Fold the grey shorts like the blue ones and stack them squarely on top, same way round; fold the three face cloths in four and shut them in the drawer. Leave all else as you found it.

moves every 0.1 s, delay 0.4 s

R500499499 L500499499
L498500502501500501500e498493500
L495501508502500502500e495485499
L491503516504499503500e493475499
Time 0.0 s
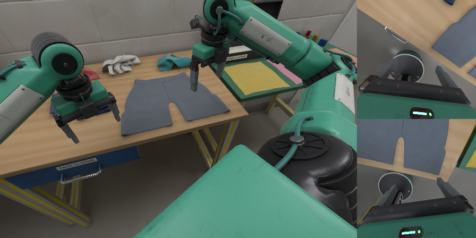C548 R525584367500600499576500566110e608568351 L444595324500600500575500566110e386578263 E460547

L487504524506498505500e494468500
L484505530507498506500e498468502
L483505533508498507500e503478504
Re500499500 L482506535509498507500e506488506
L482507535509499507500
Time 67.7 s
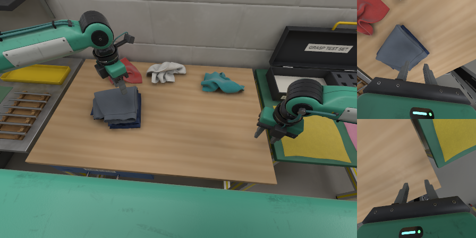C558 R578636316499600499592500460044e657556272 L450617355500600499567499426038e368562308 E505557

R502498535501495500503 L539507516500490500500e537504524
R502498534501496500500 L538507517501490499500e538505522
R503497535501496500496 L538508517501490499500e539507520
R503498535500496500500 L538507517501490500500e539506518
R503498535500496499500 L538507517501490500504e541505517
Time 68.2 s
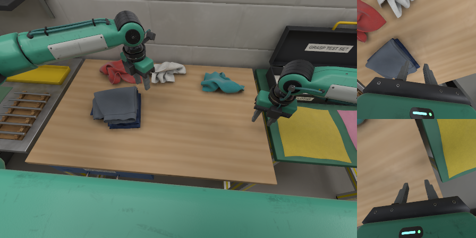C558 R580636334499600499595500468044e652555280 L469621364500600499579500439038e384565322 E505557

R502498534501496499500 L538507517501490500500e542505515
R502497535501495500500 L538507517500490499497e543507513
R502497535501495500500 L538507516500491499500e543505511
R502498535501496500503 L538507517501491500500
R502498535501496500500 L539506517501490500500
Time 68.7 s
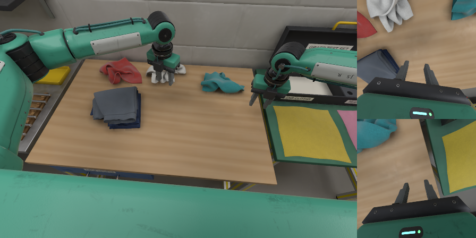C558 R581636353500600499597500475042e645554289 L490626374500600500589500455042e404567332 E505557

R502499534501496500496 L538507517501490499500
R502498534501495500500 L538508517501490499500
R502497535501496499500 L537507517501490500500
R502497533501496499500 L535506515501491500500
R501498529500496500500 L532506514501492500500
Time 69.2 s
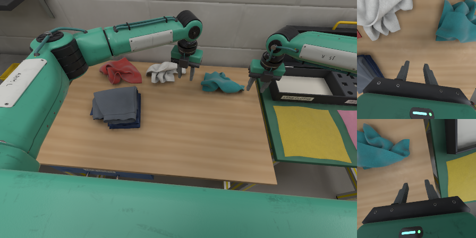C558 R583635372500600499599500483044e637555299 L510630383500600499596500472039e427569337 E505557

R501498522500497500500 L524504511501493499500
R500498515 L516502507501495499500
R499498507501499499500 L507501504
hold
hold
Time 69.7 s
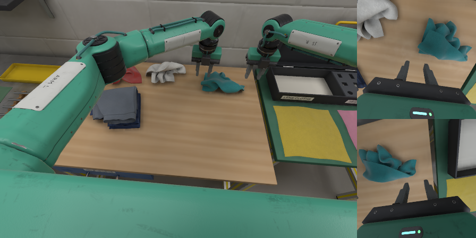C558 R584635389499600499600501491041e627557308 L529634392500600499599500489039e453572337 E505557

R500499499
hold
hold
hold
R500499499 L498498498
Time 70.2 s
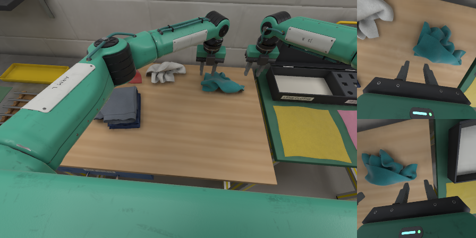C558 R584635392500600500600500492041e624558310 L533635394500600500600500492039e459572336 E505557

hold
hold
R499498499
hold
R498500500500500500503 L499500499
R498503502 L500503499
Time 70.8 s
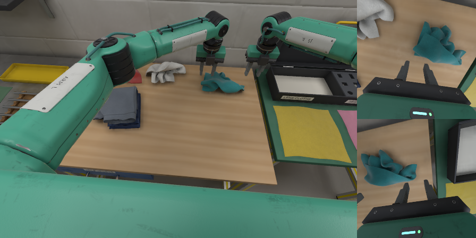C558 R585635392500600500600500492041e624558310 L532635394500600500600500492039e459572336 E505557

R497507504500500500495 L501507499e509501498
R497510506 L502511498
R497513506 L502513498500500500503
R496516506 L502515498
R496516506501500500497 L502516498
R497516506501500500507 L501516498501499500495
R498516504 L501516499501499500494
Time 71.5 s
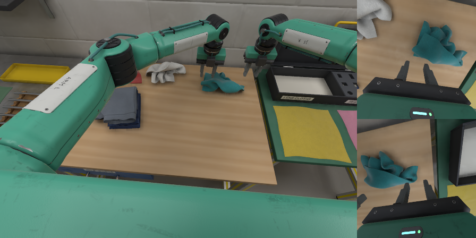C558 R584638394500600500600500492038e622560312 L533638394500600500600500492039e461573336 E505557

R498516503 L500516499500500500500
R499517501 L499516498
R498517500 L499516498
R498517499500500500503 L499517499
R498516498 L499516499
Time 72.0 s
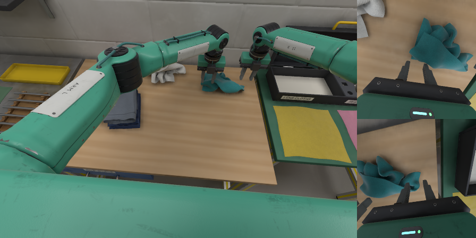C558 R583647398500600500600500492035e617565314 L535647394500600500600500493036e464578334 E505557

R499513499500500500496 L499512498
R500509499 L499509498
R499505499 L499505498
hold
hold
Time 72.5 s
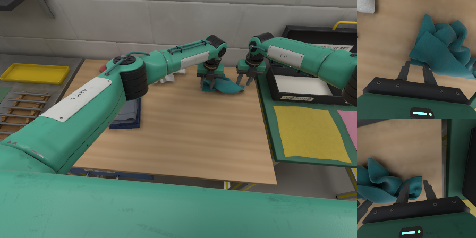C558 R583657398500600500600500492038e614570315 L535656394500600500600500492036e468582331 E505557

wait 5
R499498498
hold
hold
hold
R498499499
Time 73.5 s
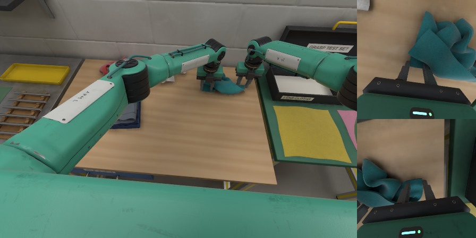C558 R583660398500600500600500492034e613572316 L535659394500600500600500492036e468584331 E505557

R498501499 L499500499
R499502499 L498501499
R500502499
R499502499 L498501499
R499502499
R499503499
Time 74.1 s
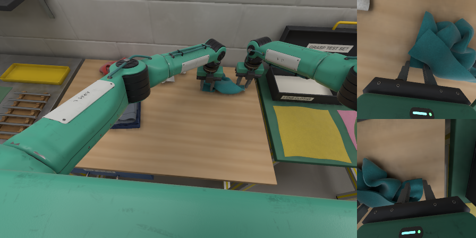C558 R583660398500600500600500492034e613572316 L535659394500600500600500492036e469584331 E505557

R499503499
L499502499
hold
hold
hold
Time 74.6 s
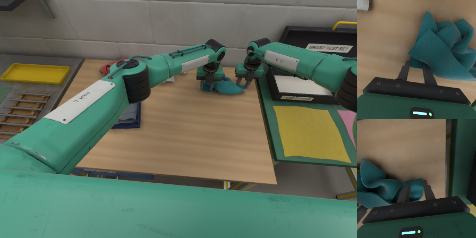C558 R583661399500600500600500492034e612573316 L535659394500600500600500492036e469584331 E505557

R499503499500500500493 L499502498500500500493
R498503499
R498502499500500500496 L500501499500500501493
R497502499 L501501499
R497502499500501500494 L501502498500500500495
R496503499 L501502498
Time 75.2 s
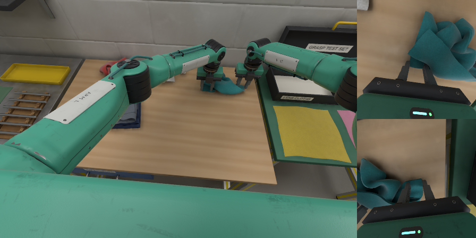C558 R583661399500600500600500492028e612573316 L535660394500600500600500492031e469584331 E505557

R497503498500500500495 L500501498500500500494
R497502498 L501501498
R498502498500500500496 L501502498500500500495
R497503498 L501502498
R497503498500500499497 L501501498500500500497
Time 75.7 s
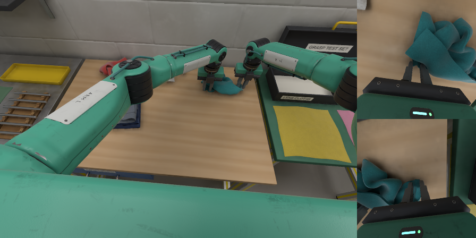C558 R582661399499600500600501492018e612573317 L536660394500600500600500492020e471584331 E505557

R496502498 L502501498
L502502498
R497503499 L501502498
hold
R497502498500500500490 L500501498
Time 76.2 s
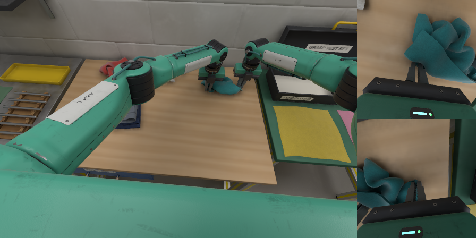C558 R581661399500600501600500492005e612573317 L537660394500600501600500492007e472584330 E505557

hold
R499503498 L500502498
hold
hold
hold
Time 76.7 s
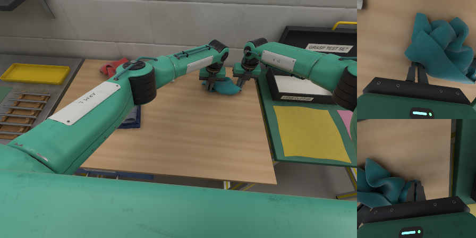C558 R580661399500600501600500492004e611573317 L538660394500600501600500492007e474584330 E505557

hold
R500496497499501500500 L498495498
R500488496499502500500 L497487497499500500500
R501477494500504500500 L495477497
R500467491500505500500 L493468496
R499462488499507500500 L490463494
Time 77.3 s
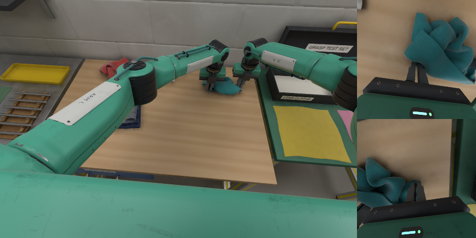C558 R580661399500600501600500492004e611573317 L538660394500600501600500492007e474584330 E505557

R498461487499508500500 L489462493
R497461486500508500500 L487463492e478483509
R495462484500508500500 L486463491e478482508
R493462483499509499500 L484463488e476484507
R490462482499509500500 L484464486e476486505
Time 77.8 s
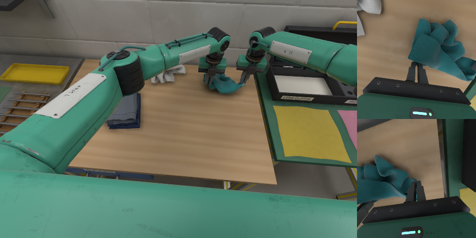C558 R580647395500600500598500483004e617566314 L535645392500600500600500492007e465579333 E505557

R489463481499509500500 L483465485e477487504
R489463481500509500500 L482464484e478486504
R489464480500509500500 L482466483e478486503
R489465479499508500500 L482467482
R488467478499508500500 L482467482
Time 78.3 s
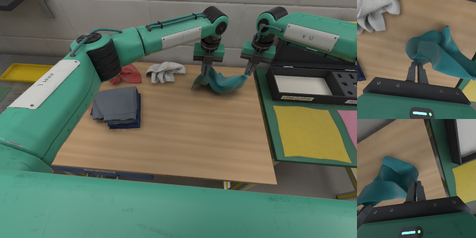C558 R577627387500600500595500468004e625555309 L528626387500600500600500492007e450571337 E505557

R487468478500509500500 L482468482
R488469477500509500500 L483470480
R488470476499509500500e503482494 L483470479
R488471474499509499500e502483495 L483471478
R487471474500509499500e502486495 L483471478
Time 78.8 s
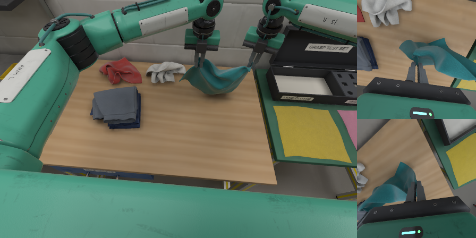C558 R571609376500600500588500453004e630546305 L519609378500600500600500492007e436563339 E505557

R486472473500509500500e502488495 L483472476e481483497
R486472472499509500500e501487495 L483473475e479475496
R485473470499509500500e501487495 L482473473e479475495
R485475470500508500500e500487495 L482474472e480475494
R485477471500508500500 L483476473e482475493
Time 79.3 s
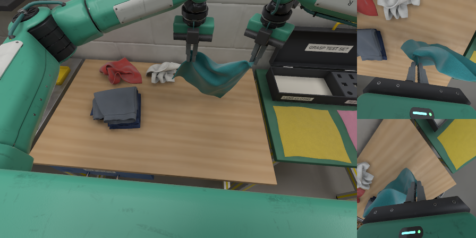C558 R565594364500600500579500439004e633538301 L511593367500600500600500492007e426557338 E505557

R486479473499508500500 L485479475e483480493
R489484478499506500500 L488484480
R492489484500504500500 L492489486
R496495492 L496494492
R499498497
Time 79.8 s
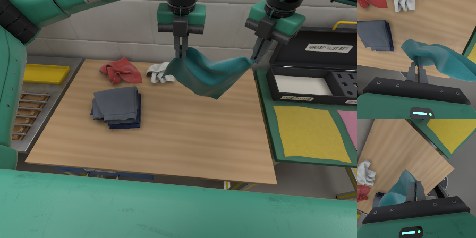C558 R557580349500600500569500428004e634530297 L502580353500600500600500492007e414543335 E505557

hold
R500499499500501500500
hold
hold
L499499499
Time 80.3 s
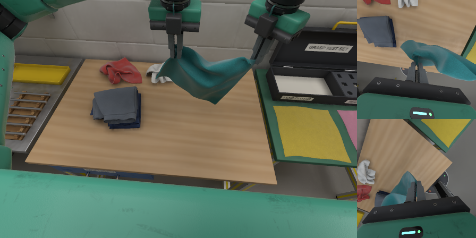C558 R555577344500600500565500424004e634527296 L500576348500600500600500492007e410540333 E505557

hold
hold
R499500499
hold
hold
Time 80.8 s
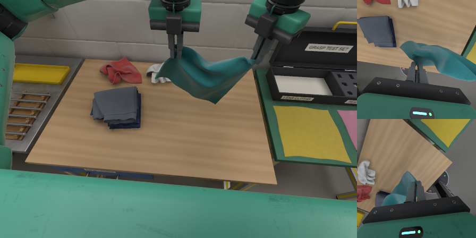C558 R555577344500600500565500424004e634527296 L500576348500600500600500492007e410540333 E505557

hold
hold
hold
hold
hold
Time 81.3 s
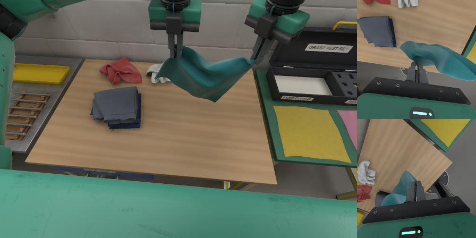C558 R555577344500600500565500424004e634527296 L500576348500600500600500492007e410540333 E505557

hold
hold
hold
hold
hold
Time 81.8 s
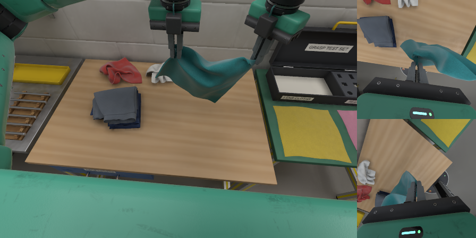C558 R555577344500600500565500424004e634527296 L500576348500600500600500492007e410540333 E505557

hold
hold
hold
hold
R500499498 L499500498
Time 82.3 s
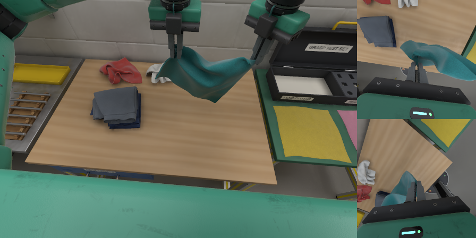C558 R555577344500600500565500424004e634527296 L500576348500600500600500492007e410540333 E505557

R501500494 L498501494
R502502488500499500500 L497502488
R503504480500498500500 L497504481
R504506474500497500500 L496506475
R505508471500497500500 L495508472
R505509469500497500500 L494510470
